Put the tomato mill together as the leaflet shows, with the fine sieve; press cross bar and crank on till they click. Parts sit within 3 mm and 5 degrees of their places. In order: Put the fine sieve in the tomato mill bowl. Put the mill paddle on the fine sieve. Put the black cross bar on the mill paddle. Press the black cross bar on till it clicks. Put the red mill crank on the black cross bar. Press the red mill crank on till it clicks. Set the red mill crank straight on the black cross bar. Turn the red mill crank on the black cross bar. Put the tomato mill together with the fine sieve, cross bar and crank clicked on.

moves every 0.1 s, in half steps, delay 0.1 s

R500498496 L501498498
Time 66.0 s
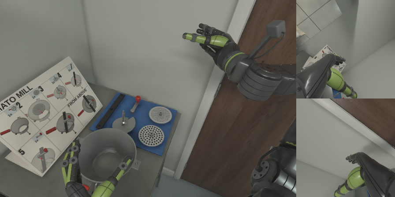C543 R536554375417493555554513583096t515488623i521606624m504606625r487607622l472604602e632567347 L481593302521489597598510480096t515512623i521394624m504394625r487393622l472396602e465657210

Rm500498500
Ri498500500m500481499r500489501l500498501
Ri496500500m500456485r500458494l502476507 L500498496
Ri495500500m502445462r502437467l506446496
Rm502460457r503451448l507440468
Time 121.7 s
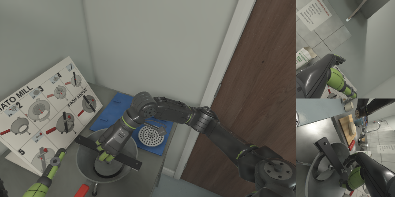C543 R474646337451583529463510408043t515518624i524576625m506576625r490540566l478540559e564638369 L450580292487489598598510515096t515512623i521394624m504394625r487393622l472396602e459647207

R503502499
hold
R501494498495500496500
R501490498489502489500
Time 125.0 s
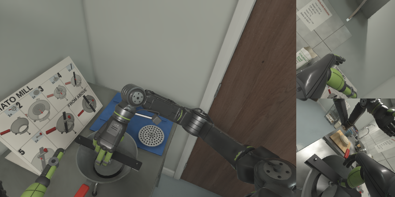C543 R475643331473596496465486407043t520518625i524576625m506576625r490540566l479539560e557638366 L450580292486489598598510515096t515512623i521394624m504394625r487393622l472396602e459647207

R492508523517504501500t494500499
R495520511511502500500
R498524504
R502522501
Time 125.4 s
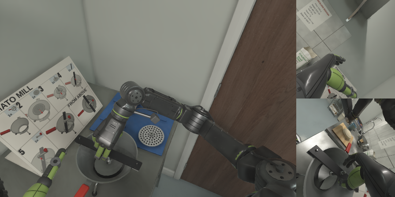C543 R474646336473596509462498408043t516518624i524576625m506576625r490540566l479539560e557637366 L450580292487489598598510515096t515512623i521394624m504394625r487393622l472396602e459647207

R503514499
hold
hold
Rt500505500i500496500m500496500
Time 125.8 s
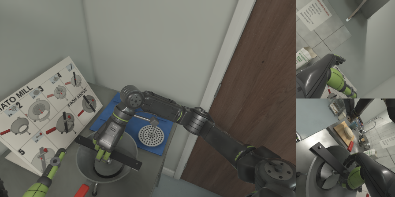C543 R474649336472596509462498408043t515518624i524576625m506576625r490540566l479539560e557638366 L451580292487489598598510515096t515512623i521394624m504394625r487393622l472396602e459647207

hold
Rt500505500i500496500m500496500
Rt499504500i500496500m500496500
Rt499504500i500496500m500496500
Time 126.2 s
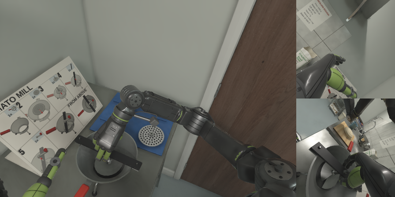C543 R474649336472596509462498408033t515523625i524571625m506571625r490540566l479539560e557638366 L450580292487489598598510515096t515512623i521394624m504394625r487393622l472396602e459647207

Rt500504500i500496500m500496500
Rt500505500i500496501m500496501
Rt500502500i500496501m500496501
Rt500500499i500498500m500498500
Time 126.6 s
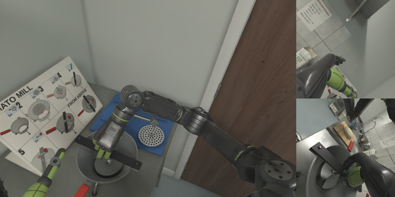C543 R474648336472596509462498408025t515526625i524567626m506567626r490540566l479539560e557638366 L450580292487489598598510515096t515512623i521394624m504394625r487393622l472396602e459647207

Rt501511497i499495498m500495498r500500499l500501499
Rt502523493i498491497m499491496r500500497l500500497
R503498499t503530489i498487495m499488494l501500497
Rt503529490r500500497l501500497
Ri499487496m500487495r500500497l501501497
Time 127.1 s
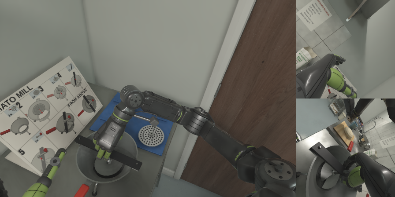C543 R474649336472596509462498408022t515528624i523566625m506566625r490540563l479539557e557638366 L450580292487489598598510515096t515512623i521394624m504394625r487393622l472396602e459647207

R502494496m500487495r500500497
R501492498r500500497l500500498
R502490496r500500497l500500498
hold
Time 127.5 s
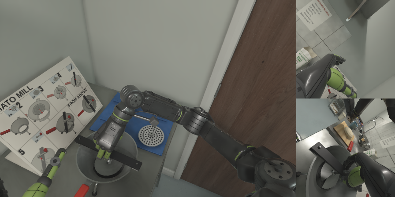C543 R474648337473596509462498408022t515529624i524566625m507566625r490540560l479540554e557638366 L450580292487489598598510515096t515512623i521394624m504394625r487393622l472396602e459647207

Rr500501498l500501498
hold
hold
R503496499r499501499l500501499
R503500499t502521493i498489497m499490496
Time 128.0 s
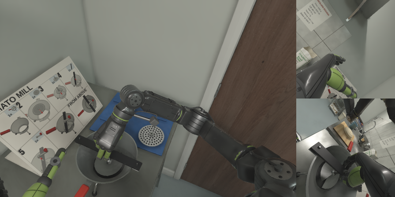C543 R474648336473596509462498408022t515529624i524566625m507566625r490541557l479541552e557638366 L450580292487489598598510515096t515512623i521394624m504394625r487393622l472396602e459647207

Rt500507498i499496499m500496499r500501500
Rt500499500i500501500m500501500r501499501l500499501
Rt500497500i500503500m500503500
Rt500496500i500505500m500505500
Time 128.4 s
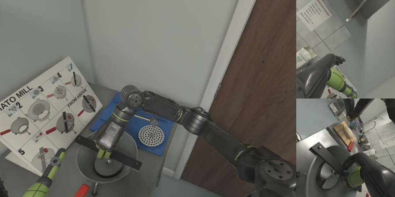C543 R474648336472596509462498408027t515526624i524567625m507568626r491540558l478541552e557638366 L451580292487489598598510515096t515512623i521394624m504394625r487393622l472396602e459647207

Rt500490500i500510500m500509500r500500502l500500502
Rt500492500i500507500m500507500r499501505l500499503
Rt500495500
Rt500499500r500500503l501498503
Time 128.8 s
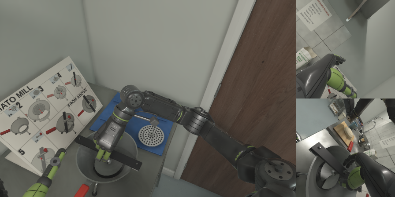C543 R474648336472596509462498408043t515517624i524576625m507576626r490541562l478540555e557638366 L450580292487489598598510515096t515512623i521394624m504394625r487393622l472396602e459647207

Rr500500502l501499503
Rt500501500r500500502
Rr500500502
R503494499r500500502l500500502
R501474498
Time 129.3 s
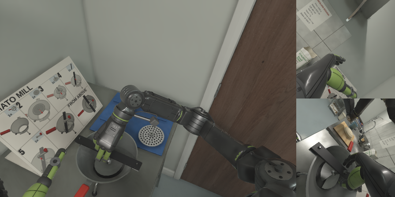C543 R474648336472596509462498408043t515518624i524576625m507576626r490541564l479538558e557638366 L450580292487489598598510515096t515512623i521394624m504394625r487393622l472396602e459647207

R501450498500502500500m500499500l500501501
R501426498500508500500t500508499i499496500m499496499
R503416503502516501500t500503500i500497500m500497500r500499500
R511428531502526501500t501510498i499495499m500495498r500500499l500500499e507456514
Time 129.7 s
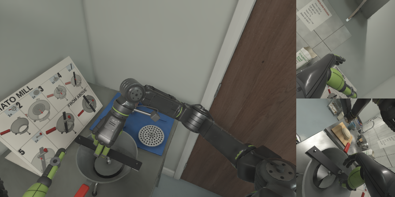C543 R474637337473596510458498409037t515522624i523574625m506574625r490541566l479539559e554631367 L450580292487489598598510515096t515512623i521394624m504394625r487393622l472396602e459647207

R519452562502534501500t500498500i501500500m500500501r500499500l500500501
R524474586502538501500i500501500m500501500
R526486598502538501500m500502501r500500501
R528492603502536501500
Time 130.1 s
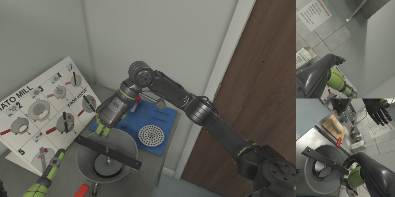C543 R477628351476595518437499423036t515522624i524573625m506573625r490540566l478539560e562626371 L451580292487489598598510514096t515512623i521394624m504394625r487393622l472396602e459647207

R528498603502534501500
R527504601502536501500
R526510598502536501500
R525522593504536502500
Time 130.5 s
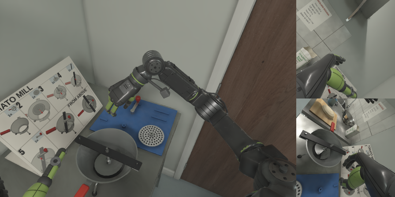C543 R482628371481595523421499439037t515521624i524573625m506573625r490540566l478539560e569625374 L451580292487489598598510514096t515512623i521394624m504394625r487393622l472396602e459647207

R523534588504538502500
R520546580502538501500
R519556573502538501500
R517568566504538500500
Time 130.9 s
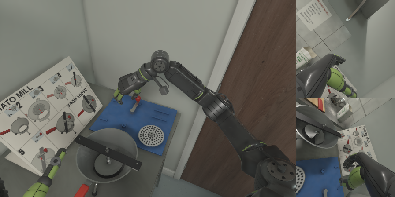C543 R487635391487595529407498463037t515521624i524573625m506573625r490540566l478539560e577627375 L451580292487489598598510514096t515512623i521394624m504394625r487393622l472396602e459647207

R514576558504536500500
R514576554504534502500e525522498
R513572547504532502500e519520497
R510558533502524501500e512518497
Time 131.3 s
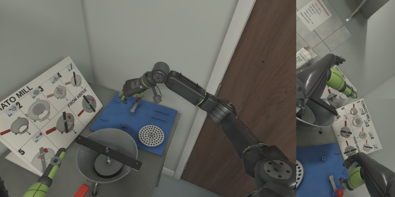C543 R491653407496594533400499493037t515521624i524573625m506573625r490540566l478539560e584634374 L451580293487489598598510515096t515512623i521394624m504394625r487393622l472396602e459647207

R504542515502512501500
R502522505502504501500
hold
hold
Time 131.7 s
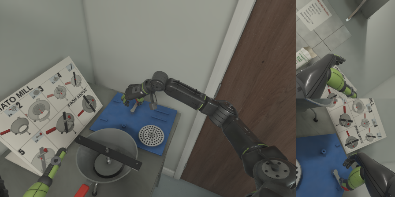C543 R492662410499594534400498501037t515521624i524573625m506573625r490540566l478539560e586636374 L451580293487489598598510514096t515512623i521394624m504394625r487393622l472396602e459647207

hold
hold
hold
R500496496
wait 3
R498518499500502500500
R496540500500504500500
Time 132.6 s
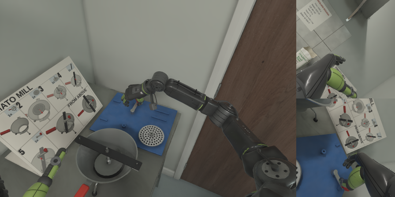C543 R492662410499594534400498501037t515521624i524573625m506573625r490540566l478539560e585636374 L451580293487489598598510515096t515512623i521394624m504394625r487393622l472396602e459647207

R496550500
R497546501
R500538500
R501530498
